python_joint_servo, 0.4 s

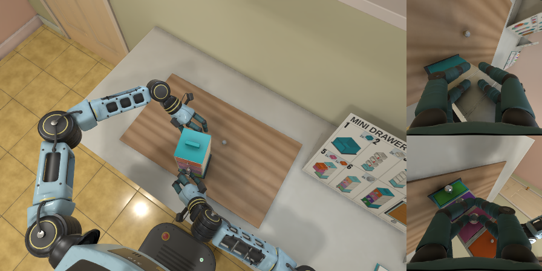R joints 54 33 -78 134 29 -63 8, 378 80 979, 45 64 -62, -19 75 64, 0, tips 18 -6 131, 19 7 130, -19 16 131, -19 -17 131. L joints 89 46 -99 78 136 -63 116, 544 118 985, -4 -72 -69, 17 -69 71, 12, tips 19 14 131, 19 -14 131, -19 -15 131, -19 14 131. Torso joints 707. Base. Camera 253 -72 1855, 31 19 -93, 51 -86 0
right.servo_j([0.948, 0.577, -1.358, 2.334, 0.502, -1.107, 0.132])
right.gripper.move(0.000)
right.move_thumb(0.018, -0.006, 0.131)
right.move_index(0.019, 0.007, 0.130)
right.move_middle(-0.019, 0.016, 0.131)
right.move_ring(-0.019, -0.017, 0.131)
left.servo_j([1.555, 0.799, -1.724, 1.365, 2.382, -1.091, 2.019])
left.gripper.move(0.012)
left.move_thumb(0.019, 0.014, 0.131)
left.move_index(0.019, -0.014, 0.131)
left.move_middle(-0.019, -0.015, 0.131)
left.move_ring(-0.019, 0.014, 0.131)
torso.move(0.707)
base.move(0.000, 0.000, 0.000)

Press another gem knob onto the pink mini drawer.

right.servo_j([0.956, 0.570, -1.352, 2.310, 0.520, -1.095, 0.119])
right.move_thumb(0.018, -0.004, 0.129)
right.move_index(0.019, 0.003, 0.129)
right.move_middle(-0.019, 0.010, 0.129)
right.move_ring(-0.019, -0.012, 0.130)
left.servo_j([1.556, 0.802, -1.724, 1.370, 2.381, -1.091, 2.021])
left.gripper.move(0.013)
left.move_thumb(0.019, 0.015, 0.131)
left.move_index(0.019, -0.015, 0.131)
left.move_ring(-0.019, 0.015, 0.131)
